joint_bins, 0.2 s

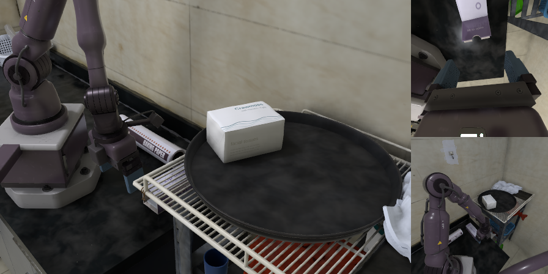R joints 4 25 -39 137 46 30 54, 222 -158 939, 8 7 -99, 71 -71 0, 92. Camera 408 -832 1447, -1 85 -52, 100 1 0

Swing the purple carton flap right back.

149 114 126 128 130 149 105 249
